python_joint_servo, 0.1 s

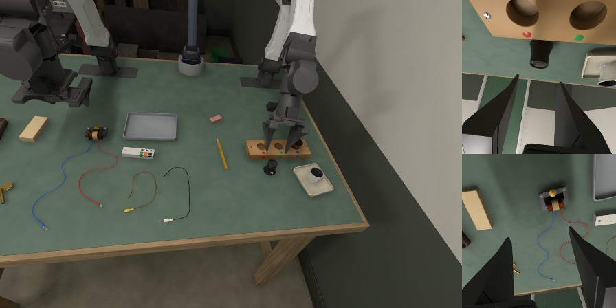R joints 1 23 75 80 91 1, 397 -298 987, 3 -1 -100, 1 100 -1, 75. L joints 8 10 111 19 90 -1, 487 237 934, 63 -9 -77, 15 99 1, 51. Camera 932 -14 1427, -64 18 -75, 10 98 15
right.servo_j([0.009, 0.402, 1.311, 1.400, 1.580, 0.018])
right.gripper.move(0.075)
left.servo_j([0.147, 0.183, 1.929, 0.336, 1.572, -0.009])
left.gripper.move(0.051)

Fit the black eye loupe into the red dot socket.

left.servo_j([0.147, 0.201, 1.936, 0.310, 1.572, -0.009])
left.gripper.move(0.043)
